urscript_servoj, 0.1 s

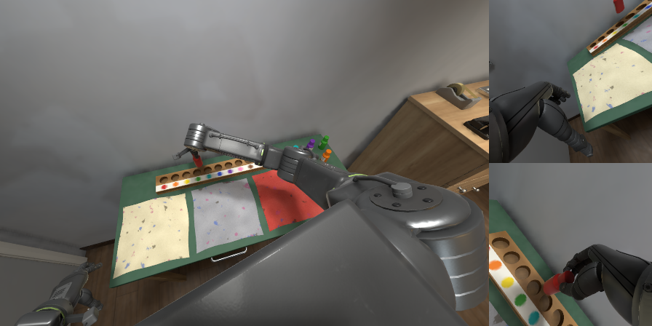R joints 44 20 -56 86 18 -72 50, 593 -65 943, 0 0 -100, 100 4 0, 15, tips 13 25 104, 20 53 106, 5 52 104, -9 36 47, -18 35 43. L joints -47 44 13 142 21 -58 31, 300 302 937, 0 0 -100, -100 0 0, 81, tips 13 10 103, 18 -89 104, 3 -90 105, -11 -90 102, -24 -88 86. Torso joints 842. Base. Head -28 55. Camera 116 -33 1501, 51 -27 -82, -47 -88 0
servoj([0.7706, 0.3436, -0.9801, 1.4949, 0.3174, -1.2648, 0.8717]) # right
rq_move(206) # right
set_thumb([0.013, 0.025, 0.104]) # right
set_index([0.020, 0.053, 0.106]) # right
set_middle([0.005, 0.052, 0.104]) # right
set_ring([-0.009, 0.036, 0.047]) # right
set_little([-0.018, 0.035, 0.043]) # right
servoj([-0.8142, 0.7625, 0.2274, 2.4744, 0.3590, -1.0164, 0.5461]) # left
rq_move(0) # left
set_thumb([0.013, 0.010, 0.103]) # left
set_index([0.018, -0.089, 0.104]) # left
set_middle([0.003, -0.090, 0.105]) # left
set_ring([-0.011, -0.090, 0.102]) # left
set_little([-0.024, -0.088, 0.086]) # left
set_torso([0.842])
set_base([0.000, 0.000, 0.0000])
set_head([-0.4896, 0.9584])

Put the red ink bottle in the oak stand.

servoj([0.8307, 0.1606, -1.0164, 1.3189, 0.2813, -1.2469, 0.8630]) # right
rq_move(253) # right
set_thumb([0.015, 0.038, 0.100]) # right
set_index([0.019, 0.045, 0.103]) # right
set_middle([0.005, 0.047, 0.103]) # right
servoj([-0.8149, 0.7624, 0.2279, 2.4736, 0.3603, -1.0144, 0.5456]) # left
set_head([-0.4911, 0.9581])
